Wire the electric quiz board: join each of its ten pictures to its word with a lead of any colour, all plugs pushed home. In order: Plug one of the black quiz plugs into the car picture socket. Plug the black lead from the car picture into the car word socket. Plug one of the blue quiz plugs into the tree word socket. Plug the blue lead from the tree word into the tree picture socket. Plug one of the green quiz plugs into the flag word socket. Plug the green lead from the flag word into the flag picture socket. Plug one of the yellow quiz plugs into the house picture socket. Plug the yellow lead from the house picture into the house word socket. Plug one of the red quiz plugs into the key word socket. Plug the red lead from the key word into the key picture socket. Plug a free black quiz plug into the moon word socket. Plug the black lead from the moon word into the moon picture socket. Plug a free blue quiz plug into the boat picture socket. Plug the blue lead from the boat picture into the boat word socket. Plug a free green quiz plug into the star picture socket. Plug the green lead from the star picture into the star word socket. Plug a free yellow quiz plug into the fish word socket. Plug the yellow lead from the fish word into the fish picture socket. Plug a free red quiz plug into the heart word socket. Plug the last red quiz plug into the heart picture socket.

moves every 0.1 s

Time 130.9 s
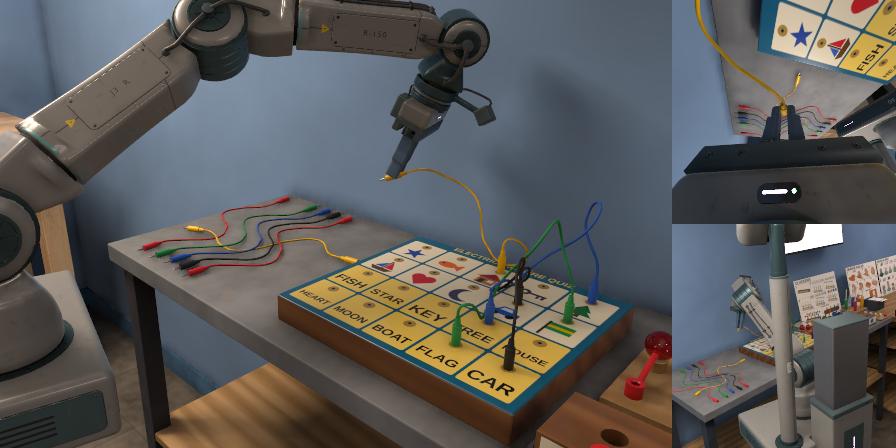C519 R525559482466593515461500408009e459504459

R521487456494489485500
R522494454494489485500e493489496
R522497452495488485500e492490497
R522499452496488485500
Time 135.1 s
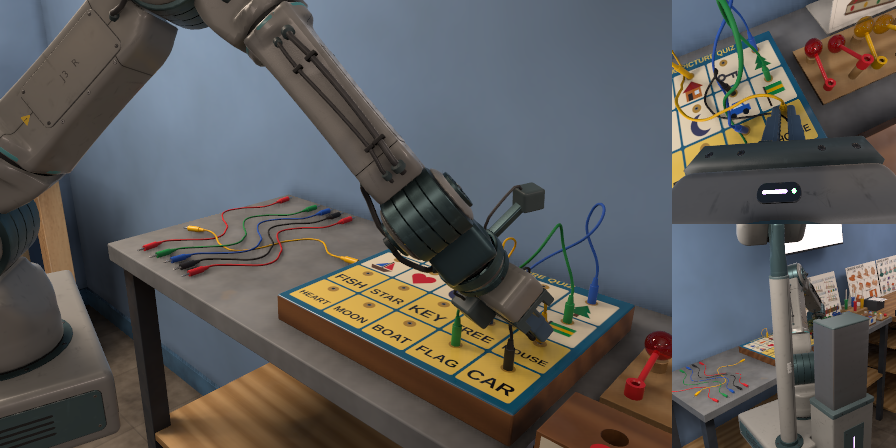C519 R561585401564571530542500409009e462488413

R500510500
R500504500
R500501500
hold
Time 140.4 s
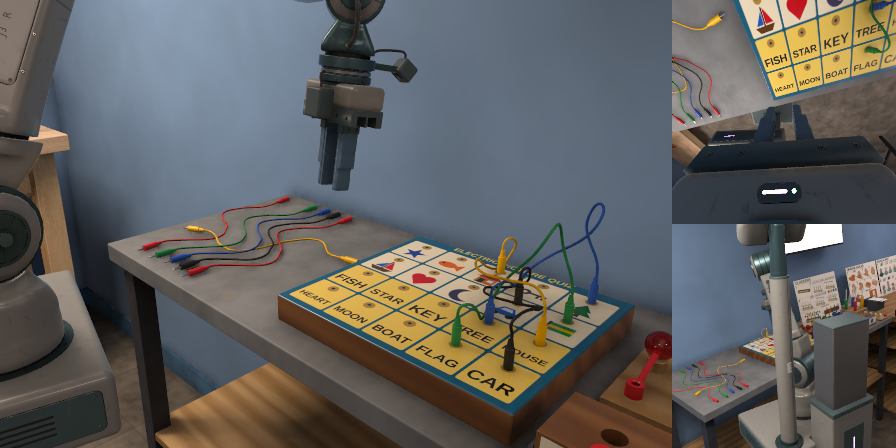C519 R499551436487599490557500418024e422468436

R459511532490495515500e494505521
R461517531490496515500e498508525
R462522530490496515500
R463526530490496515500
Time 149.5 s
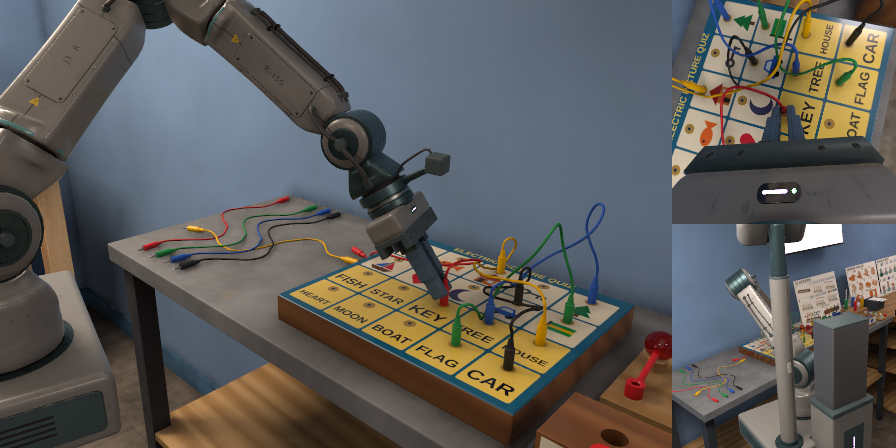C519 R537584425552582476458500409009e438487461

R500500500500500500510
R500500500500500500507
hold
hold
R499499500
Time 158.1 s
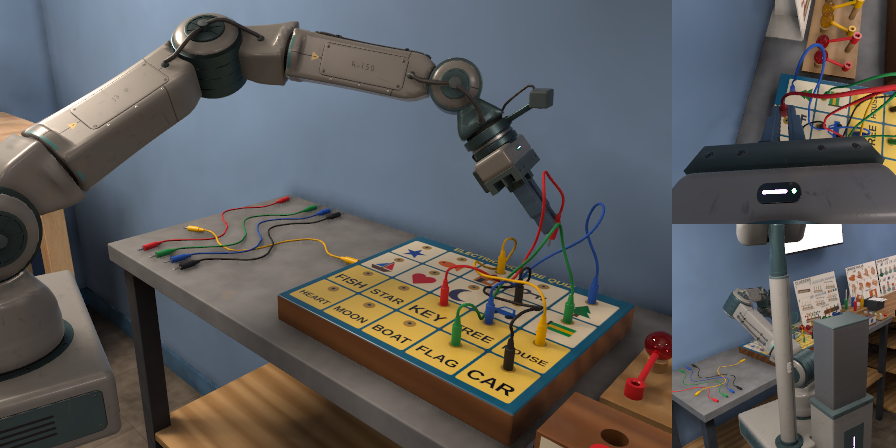C519 R576568439560574469453500411010e456512470

R499530499493495487500
R497526500495496491500
R498519501497498494500
R499513500
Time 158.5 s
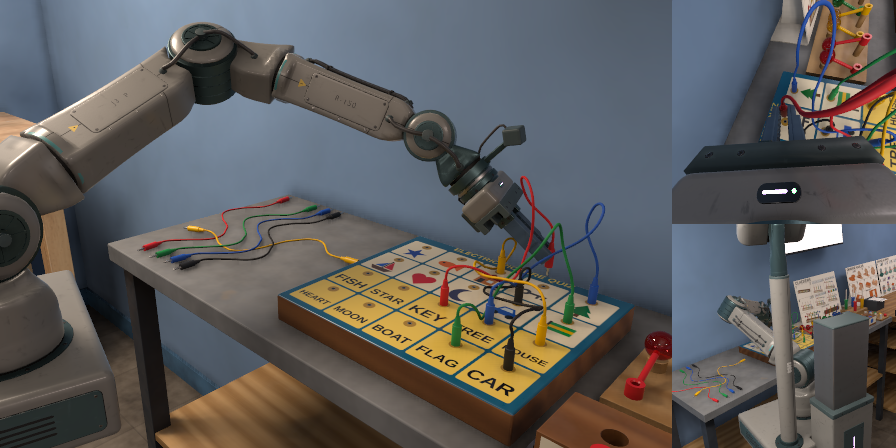C519 R575577439570564468458500409010e452515475

R499508501
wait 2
R500500500
hold
R499501500
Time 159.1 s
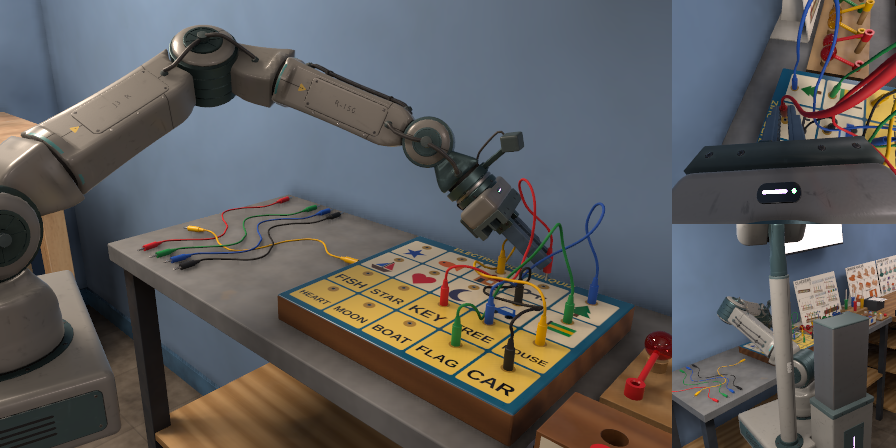C519 R575579439570564468458500409010e453516476

R498503501
R498505501
R499507501
R500506500
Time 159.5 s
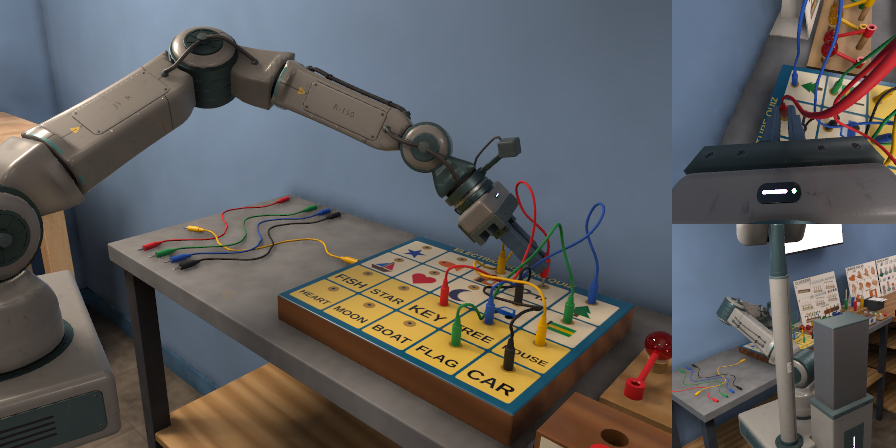C519 R574581440570564468458500409010e452517476

R500505500
R500503500
R499503500
hold
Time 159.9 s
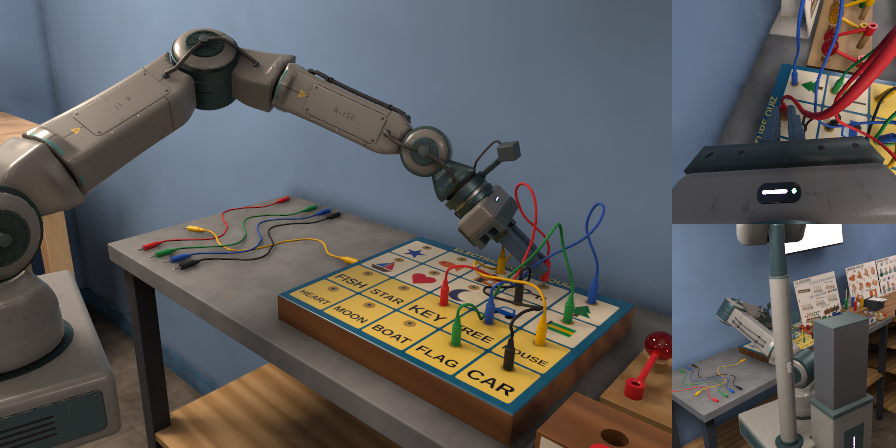C519 R575582440570563467458500409010e453517477

hold
R499505501
R499508501
R500512501
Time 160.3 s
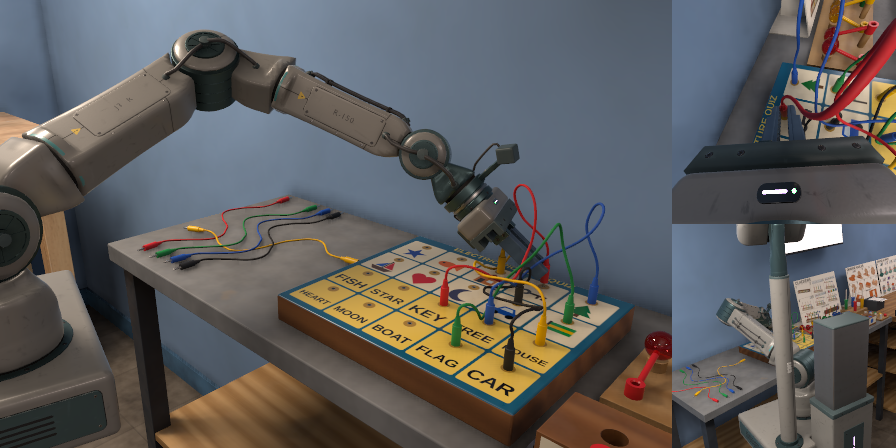C519 R575583440570563467458500409010e453518477

R500513500
hold
hold
R500503500
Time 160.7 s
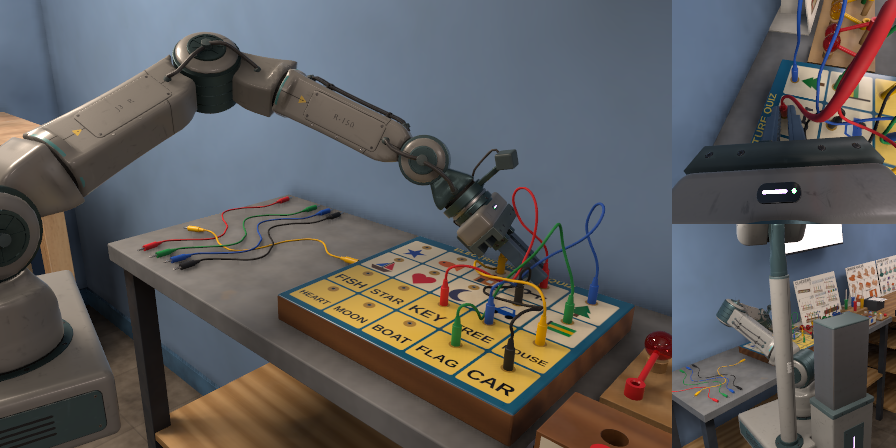C519 R575585440570563467458500409010e453519477

R500500500
hold
hold
R500500500500500500510
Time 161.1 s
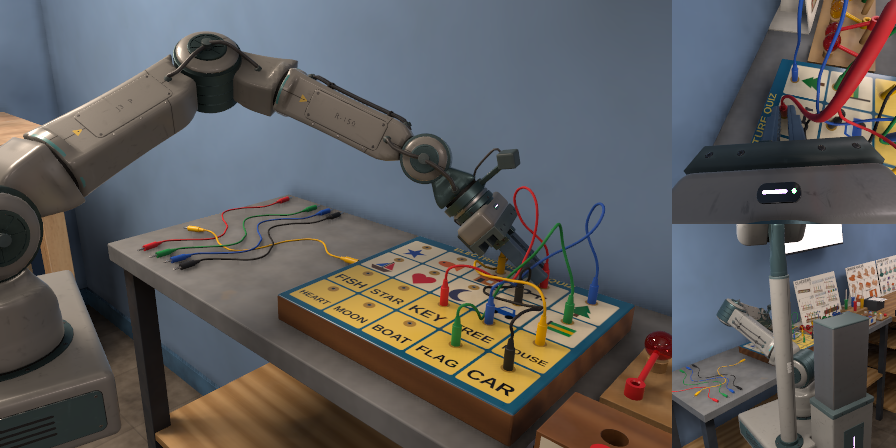C519 R575585440570564467458500409014e453518477

R500500500500500500506
hold
hold
R497497501
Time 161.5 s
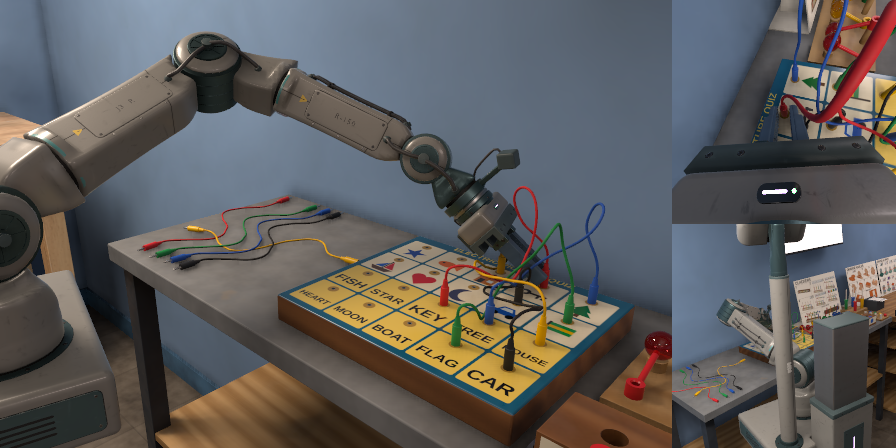C519 R575585440570564467458500409016e453518477

R492493503
R486486506501500501500e486490506
R481478510501500503500
R482470510502500505500
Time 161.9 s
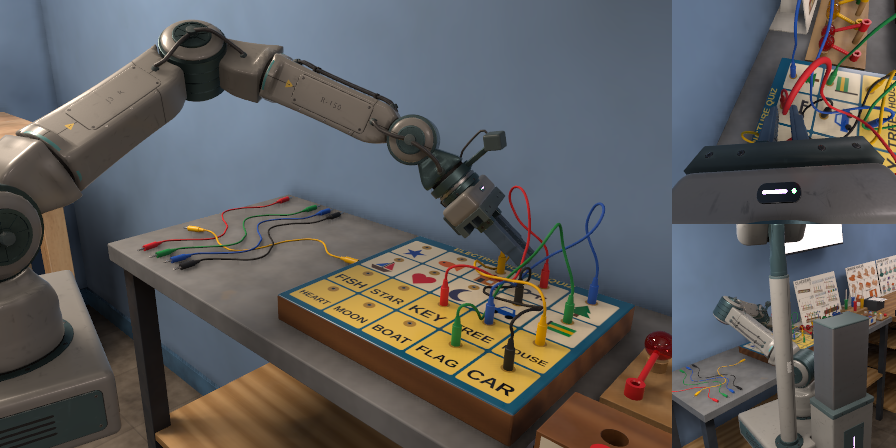C519 R568578443568566468458500409016e448514479

R488461506503500507500
R494455501504500508500
R497453500504500508500
R498457501504500508500
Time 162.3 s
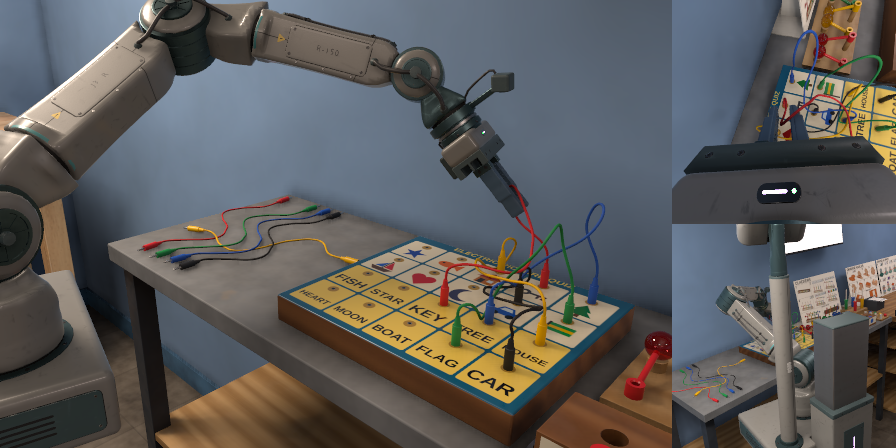C519 R565559444560575472458500409016e445504474

R499463500503500506500
R500475500502500504500
R500489500
hold
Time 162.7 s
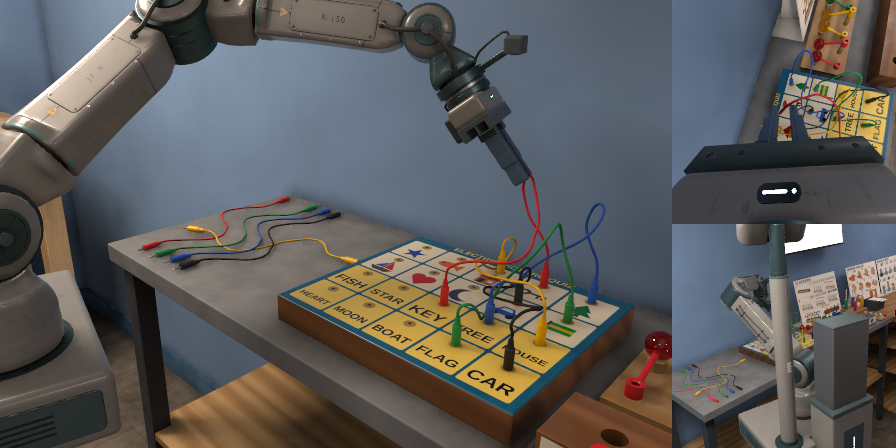C519 R565550444556579474458500409016e446500469

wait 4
R500500501
hold
hold
hold
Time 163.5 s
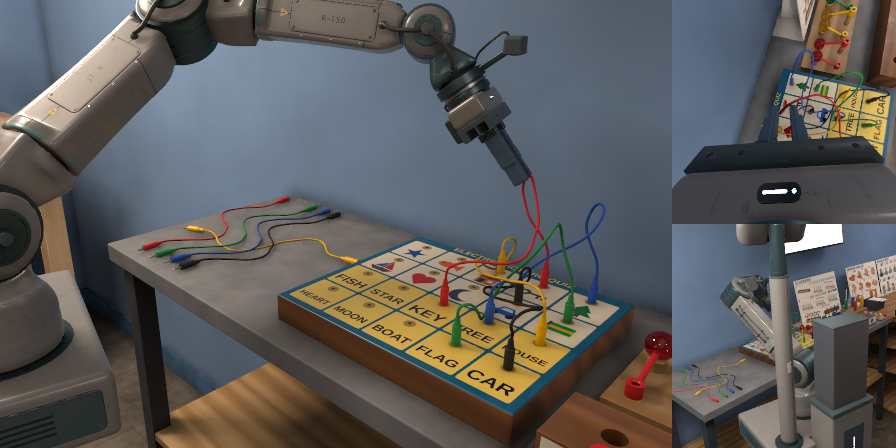C519 R565551444556578474458500409016e446500469

R494501502501498502508
R487501505503496505500e492491497
R476500508504493508500
R467500510504490510500
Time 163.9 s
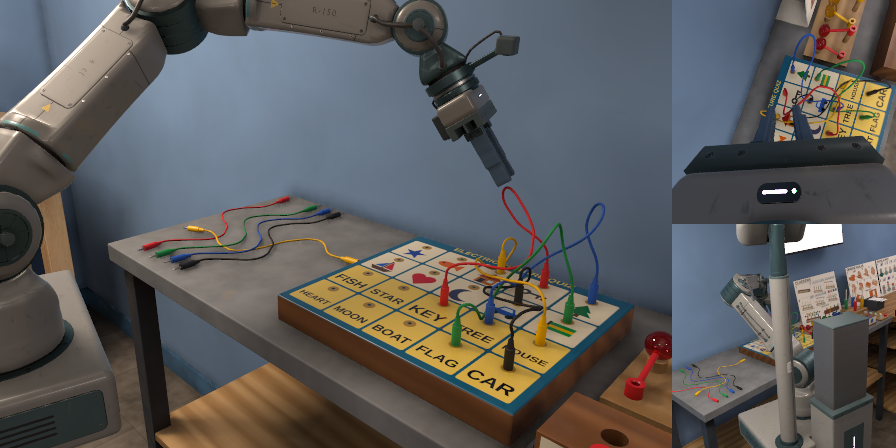C519 R558551446551584481465500406024e443496468

R461500512505488513500
R459500512505487514500
R459500513504487514500
R458500513503487515500
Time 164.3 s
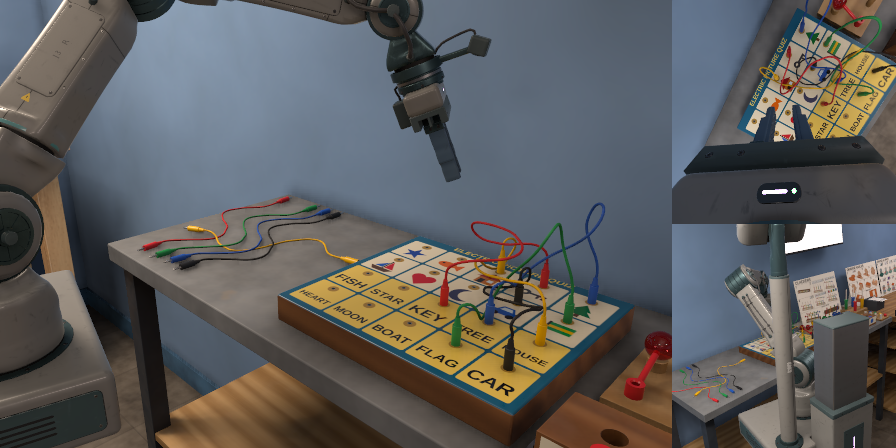C519 R541551451536593494483500401024e434485461

R459500513502488515500
R460500512502488515500e488490492
R459500513501488515500
R459501512500487516500
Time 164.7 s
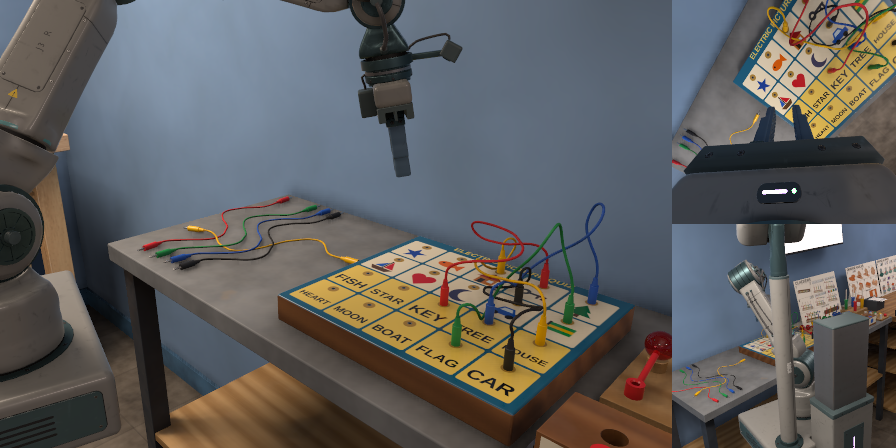C519 R523551456516599500501500400024e428480457

R460501512500487516500
R461502512499488515500
R461507512498488515500
R462511512498488515500
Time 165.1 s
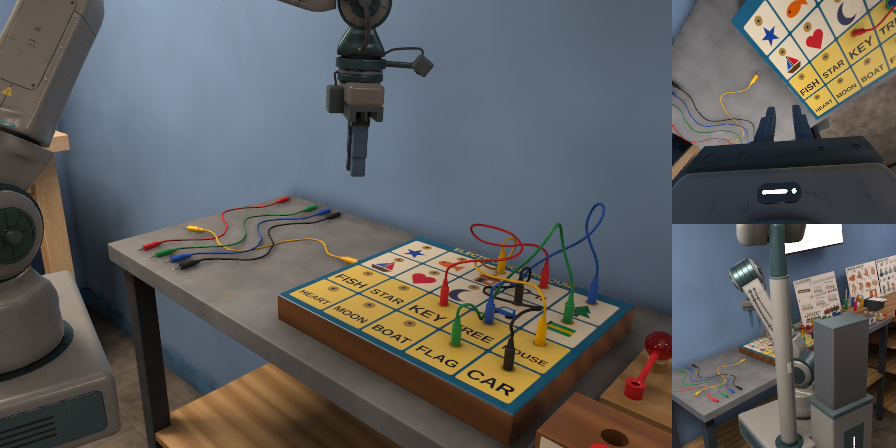C519 R506554461494600498519500402024e425477455

R464514511497487515500
R464516511497487515500
R464518511496488515500e499507512
R465517511495488514500e498508515
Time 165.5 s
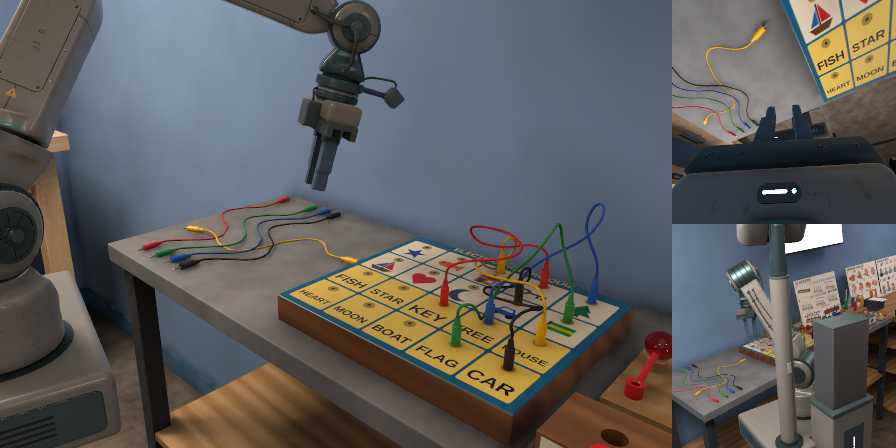C519 R491561465474596490536500407024e423478457

R465517511494487514500
R465517512494487514500
R465518511493488514500
R465518511493488513500
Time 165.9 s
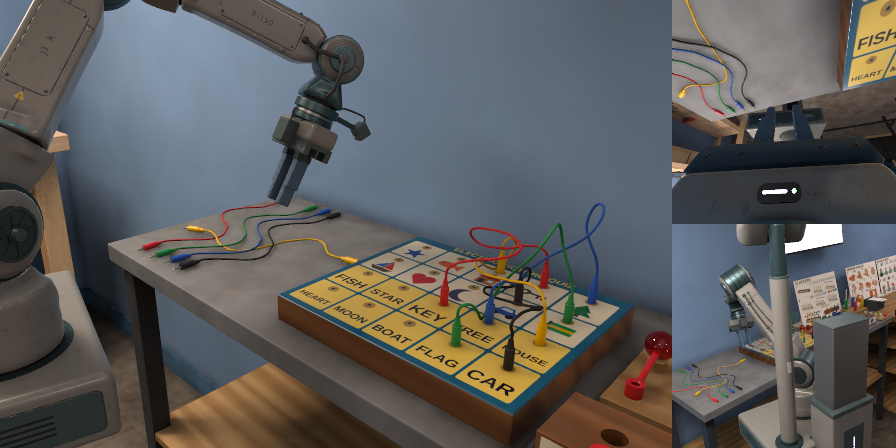C519 R476568469459588474553500415024e422482463

R465517512492488512500
R465517512492487512500
R465518512491487512500
R466518512490488511500e490518524
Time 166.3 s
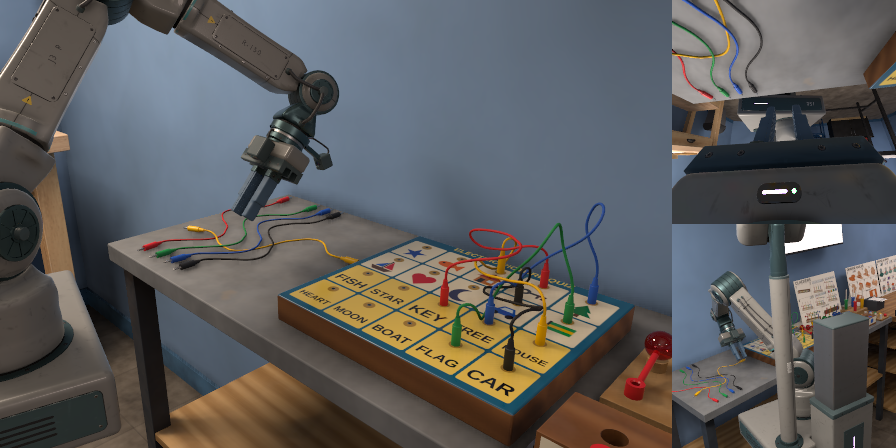C519 R461576474452575455568500427024e419486471

R467518512490488511500e489520525
R469518512490488510500
R472519510491489509500
R476519509493491507500
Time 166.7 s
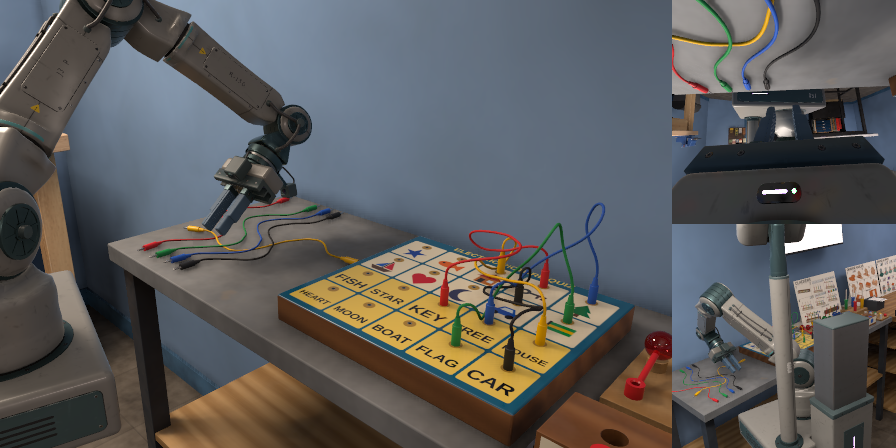C519 R448584478452561437579500439024e415495481

R482514506495494504500
R489509503497497502500
R495504501
hold
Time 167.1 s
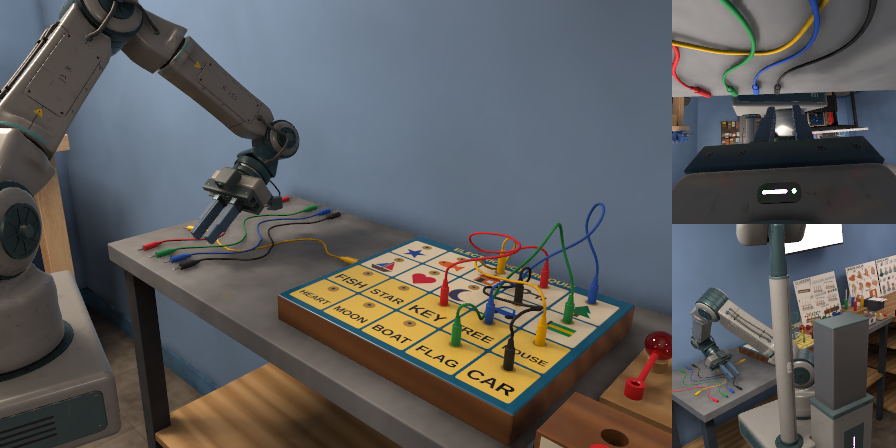C519 R444587479453557433582500442024e412499484

R500500500
hold
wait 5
R497503497500502500500
R493508495500504500500
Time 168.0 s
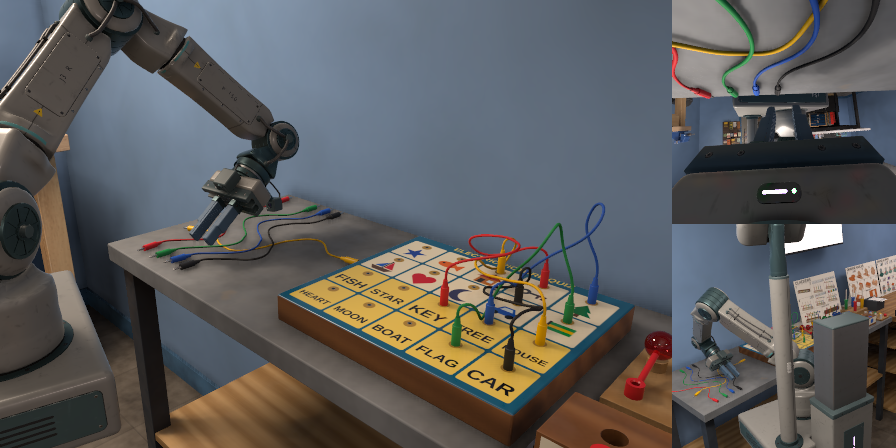C519 R443588479451557434581500441024e412498484

R489513493500507500500
R487517492500509500500
R490517494500508500500
R494515497500506500500
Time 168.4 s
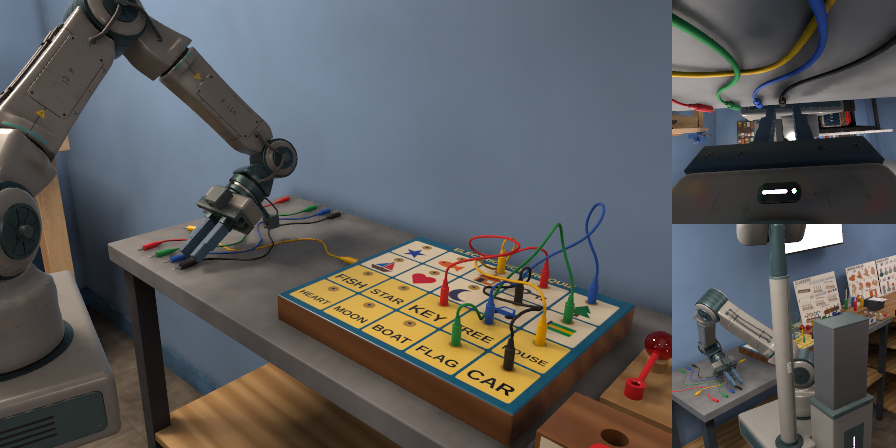C519 R439595476444557440573500432024e414500485

R498511499500504500500e502507505
R500507500
R500503500
R500502500501500500500
hold
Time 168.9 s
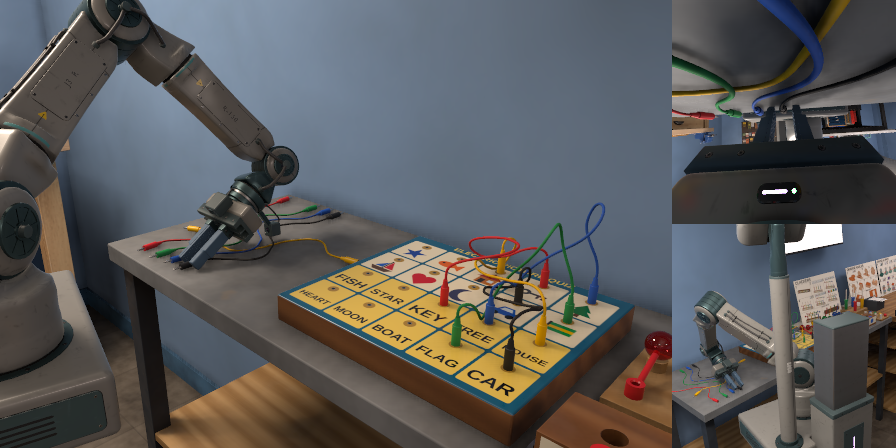C519 R439597476443557441572500430024e414502486

hold
R500502500501500500476
hold
R498502502
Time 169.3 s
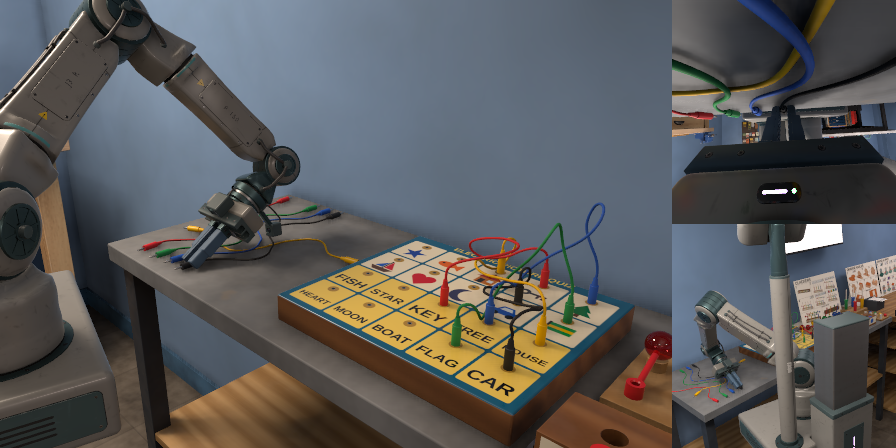C519 R439597475443557441571500430010e415502486

hold
R498500501
R498496501
R500489499502502498500
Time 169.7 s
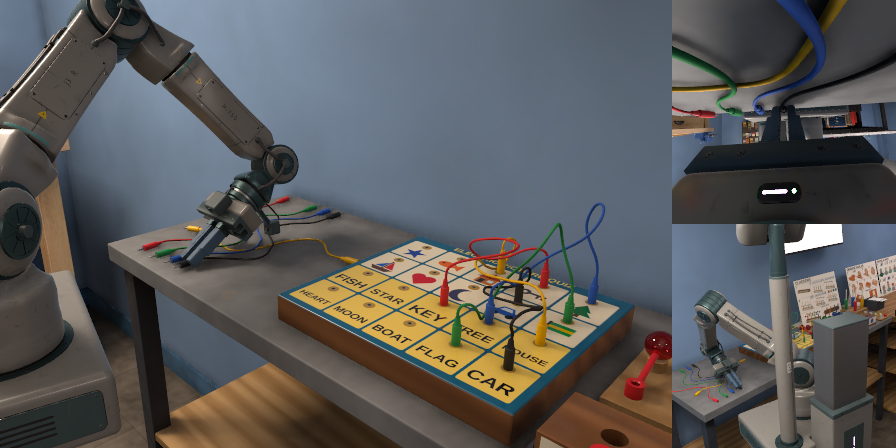C519 R438596476443558442571500430010e414501486

R504481495504504496500
R510478488506508494500
R516479480507511491500
R521481474508513489500e501472472
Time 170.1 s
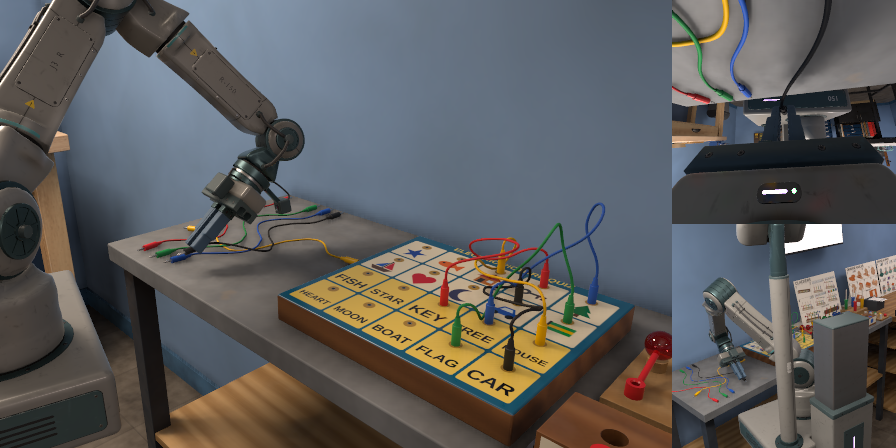C519 R443587470443569455562500421010e414491477

R523484470508513488500
R524485468507512488500
R525485467506512488500
R524485468506513487500
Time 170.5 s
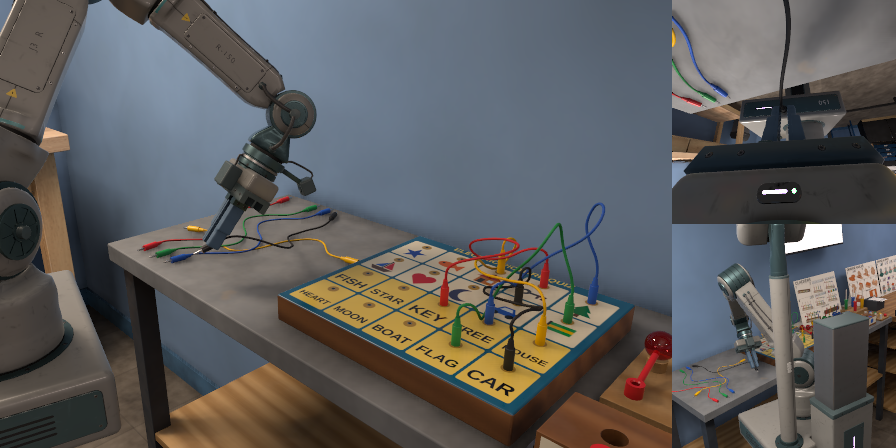C519 R454581457449582474546500411010e415480464

R524486468506513486500e496480468
R523486468505513486500
R523486468504513487500
R523486468503513486500
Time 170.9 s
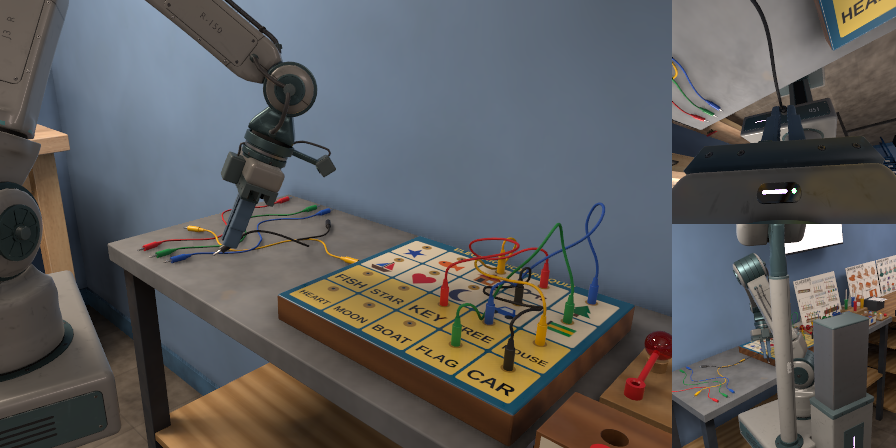C519 R465574443463592490528500404010e414471450

R523486468503513486500
R522486469502513486500e490487470
R522487469501512486500e489489472
R522487470501512485500e488490471
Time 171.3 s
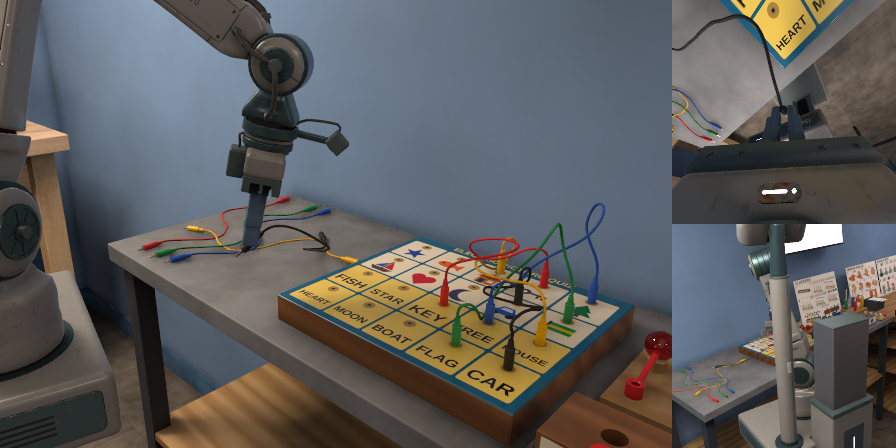C519 R474569430482598498510500400010e410466436

R522487469500513485500
R523488472499513486500
R525490477499513486500
R528492486498513485500
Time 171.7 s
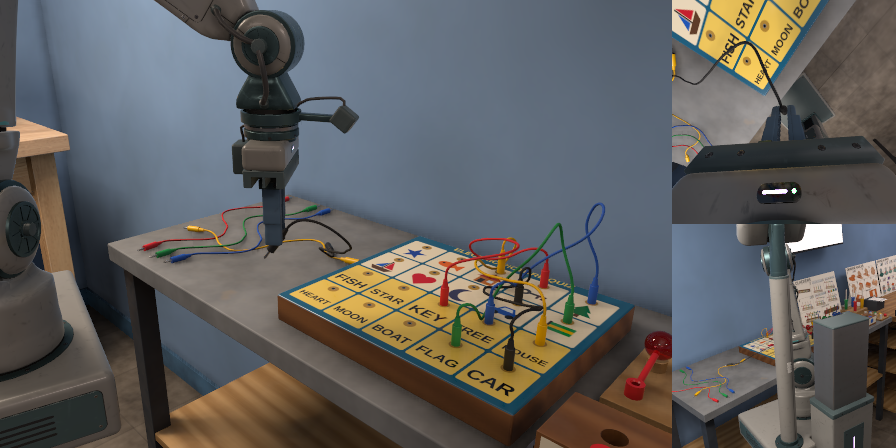C519 R485564420503600500490500400010e406463426

R531495495497513485500
R534497502496513486500
R536499504496513486500
R535501505496513486500
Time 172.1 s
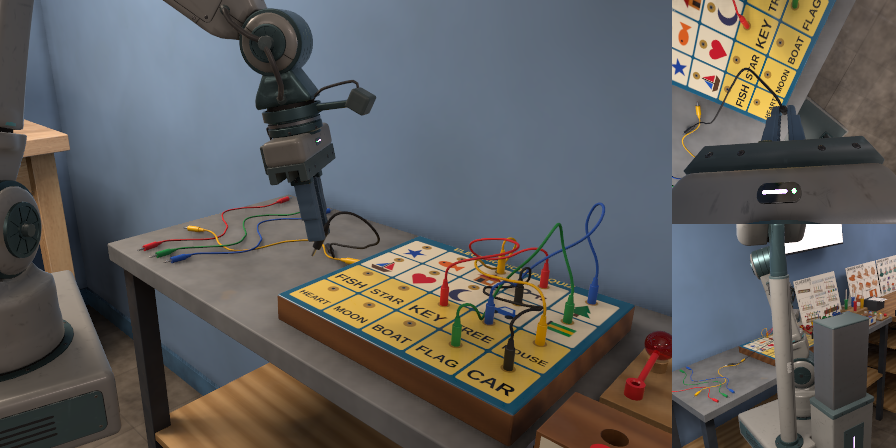C519 R499562420523597493471500404010e408465434

R534503507495513486500
R531508507494513486500
R526514506494513486500
R518519505494513487500
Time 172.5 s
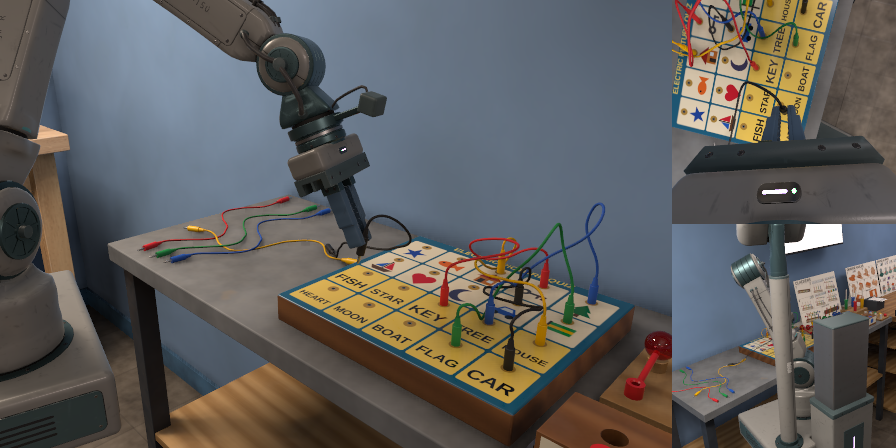C519 R511566423539590479453500411010e412472451

R510522504493512489500
R504523503494509491500
R501521501496506494500
R500517500498503497500
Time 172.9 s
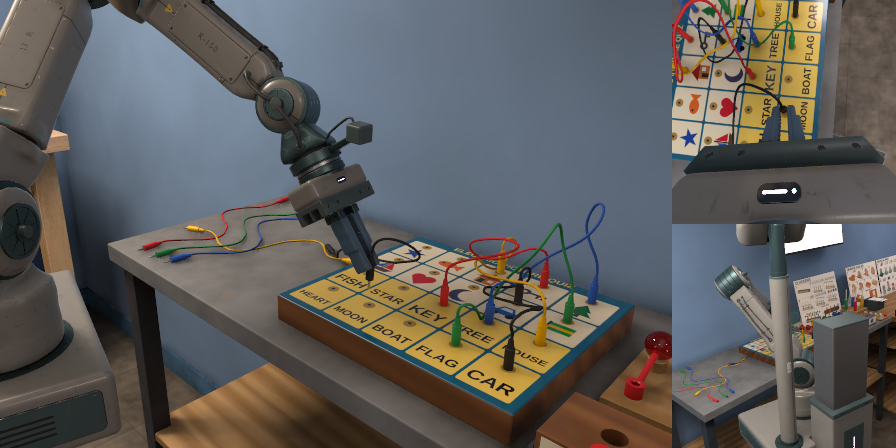C519 R513575424546583468443500418009e414481466

R500512500
R499507500
R499503500
hold
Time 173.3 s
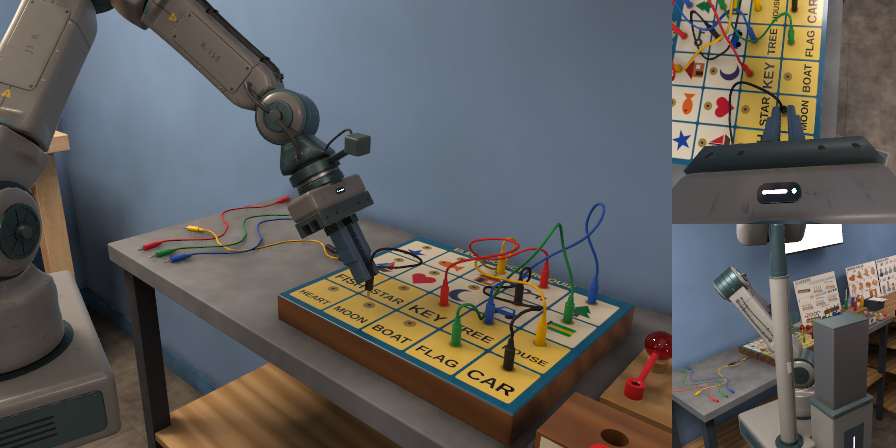C519 R513578424546583468443500418009e416482467

hold
hold
hold
R500502500
R500504500
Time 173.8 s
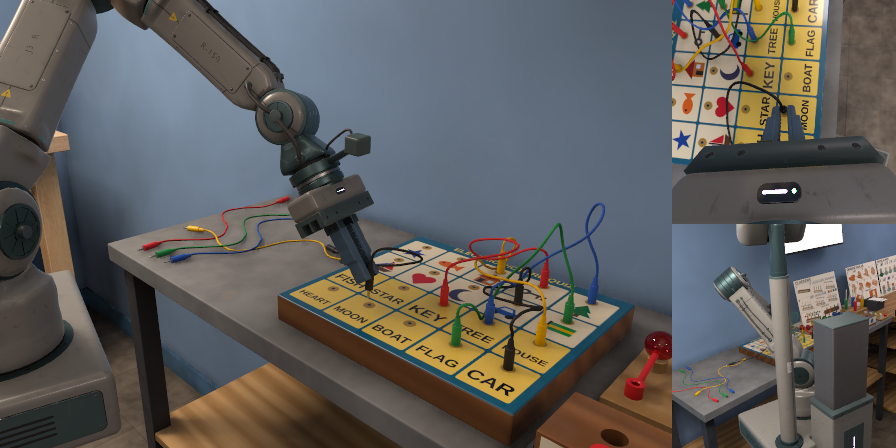C519 R513578425546583468443500418009e416482467

R500506500
R500506500
R500505500
R500504500
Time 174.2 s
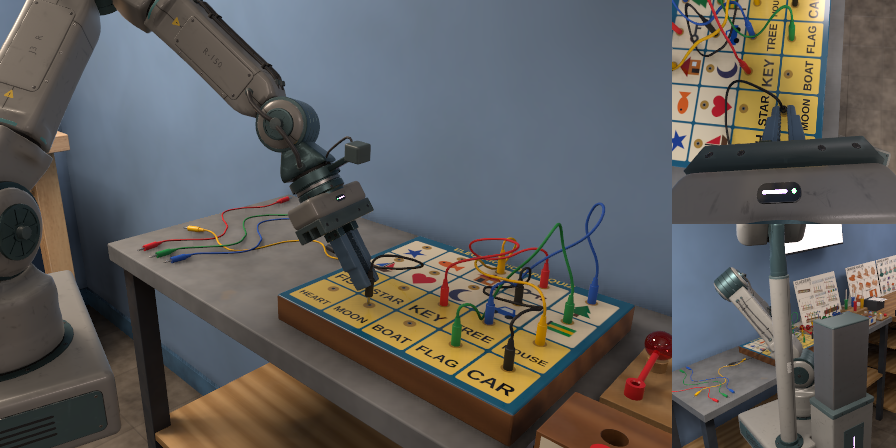C519 R513581425546583468443500418009e417483467

hold
hold
R500505500
R500509500
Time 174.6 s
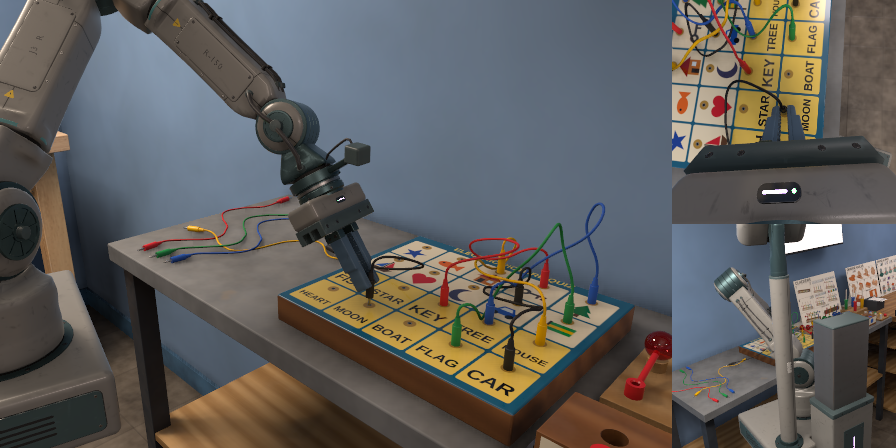C519 R513581425547582468443500418009e418483467

R499511500
R499511500
R499510500
hold
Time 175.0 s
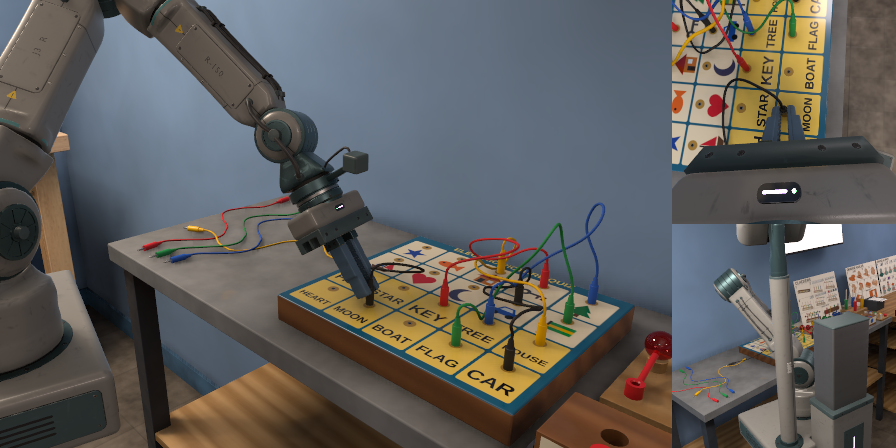C519 R513584425548582467443500418009e419484468

R500502500
R500500500
R499499500
hold
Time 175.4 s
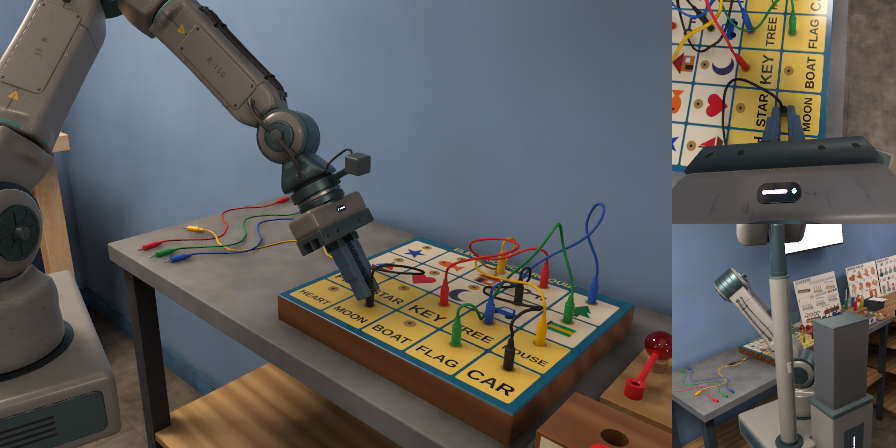C519 R513584425547582468443500418009e419484468

hold
R499499500500500500510
R499499500500500500507
hold
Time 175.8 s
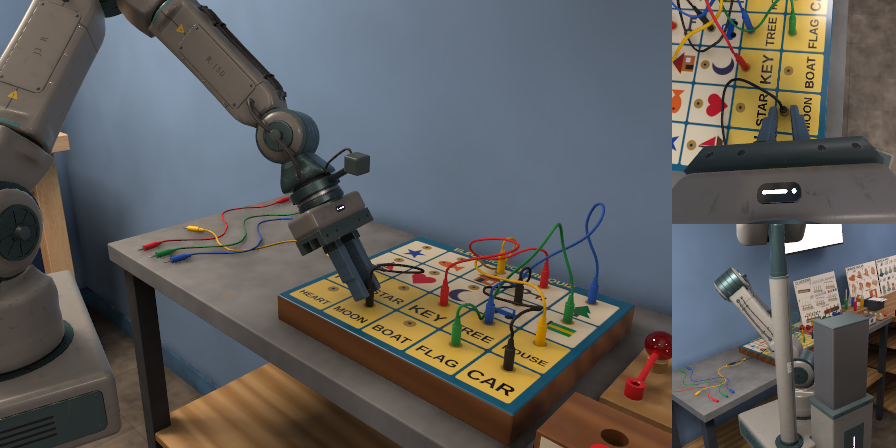C519 R513584425547582468443500418016e419484467

hold
hold
R498496501
R495490503
R490483507501500502500
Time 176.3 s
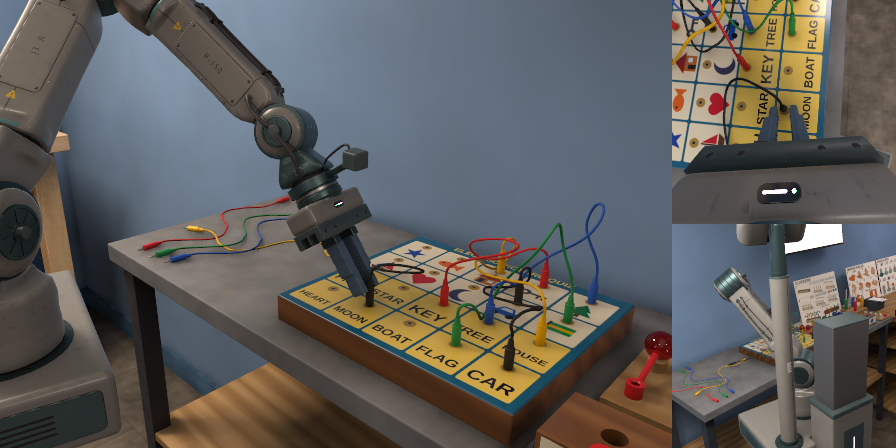C519 R512582425547582468443500418016e417483468

R488478509503500504500e479494500
R490472508506501508500e484489490
R493468505508501512500e493485480
R497465502510500514500e501483474
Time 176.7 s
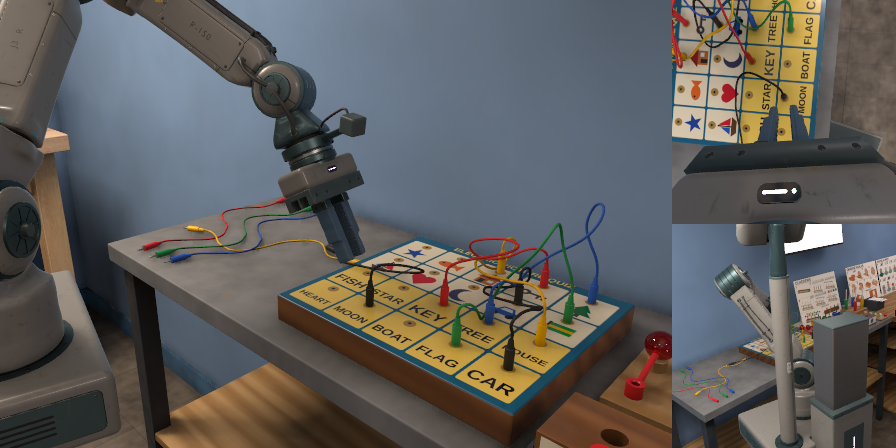C519 R507571429537589474443500418016e410479463

R498464501511500514500
R499463500511500514500
R500463500510500514500
R500468499508500512500
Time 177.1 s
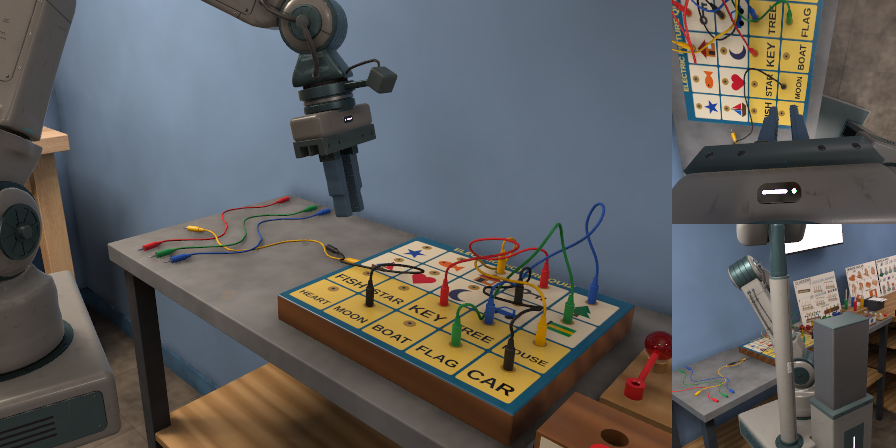C519 R507556429518598488443500418016e414473452

R500476500506500509500
R499487500504500505500
hold
hold
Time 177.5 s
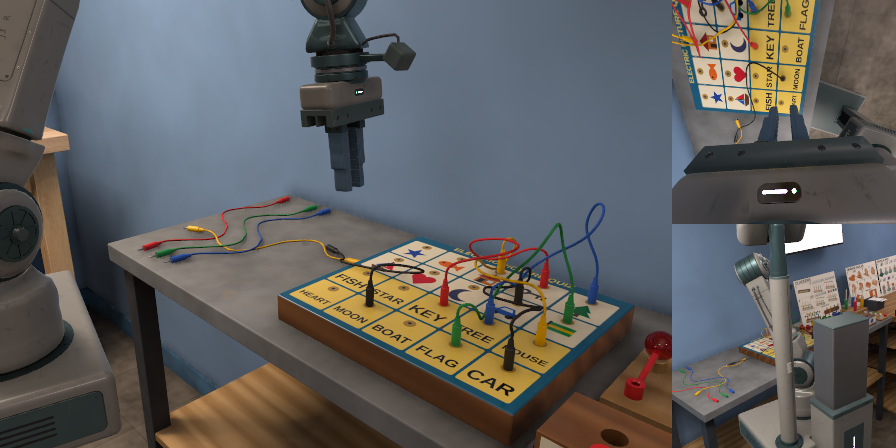C519 R506549429509599494443500418016e417472448

hold
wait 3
R501501500
hold
hold
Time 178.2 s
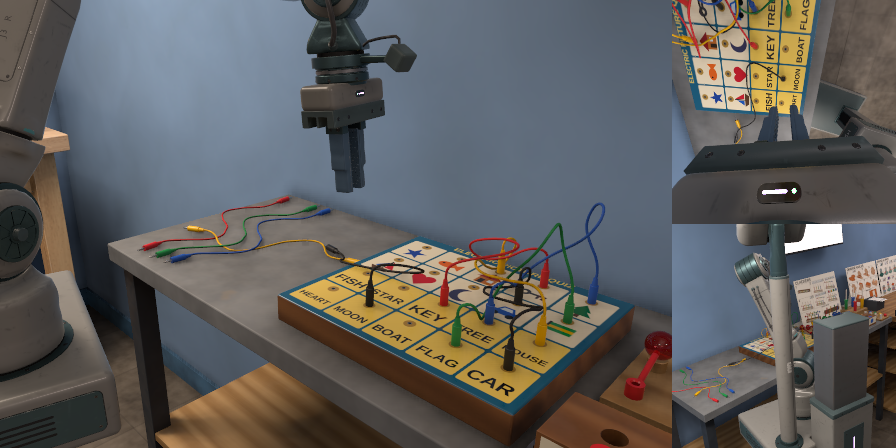C519 R507550429509599494443500418016e417472449

hold
R499500507501501502508
R499500516503502505500
R500501529506504508500
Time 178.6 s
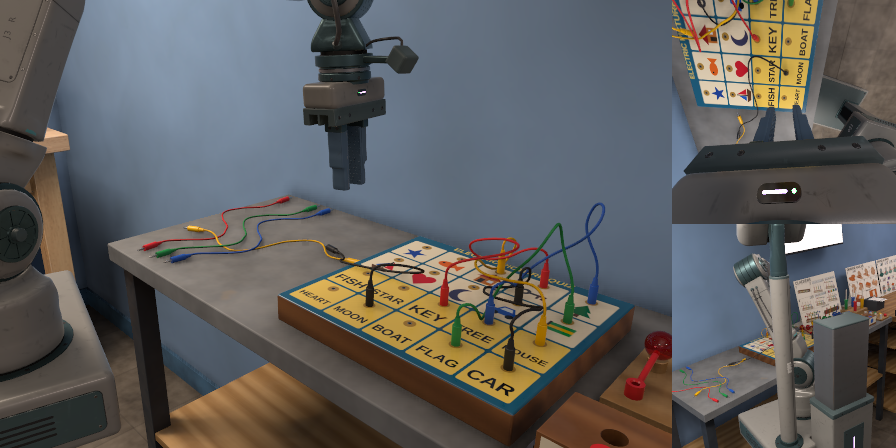C519 R506550433504600496441500419024e419472450

R499502539509506510500
R499503546510507512500
R499505548511507513500e521514513
R499512546512507513500e522516513
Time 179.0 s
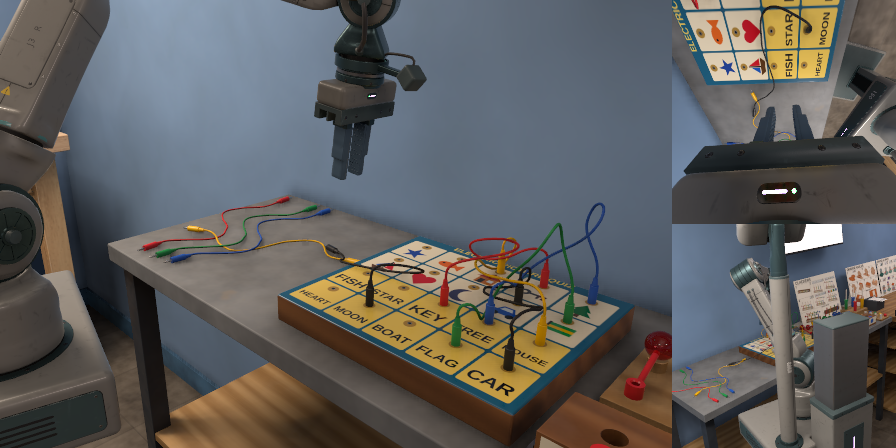C519 R505552453487599511433499426024e426477454

R499520543513507512500
R499527538513507512500
R500533535513508512500
R500536534514508511500
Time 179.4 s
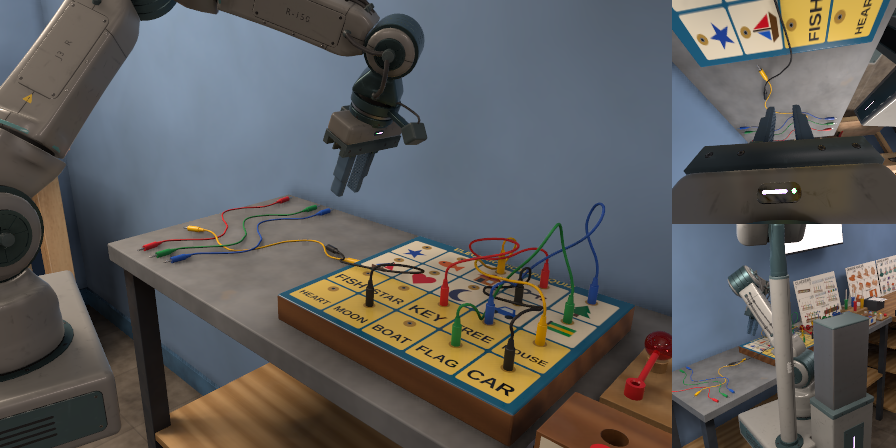C519 R505564469472591530426499433024e436485459

R500536533514508511500
R499535531514507510500
R500535529514507510500e524523506
R500533525514507509500e523523505
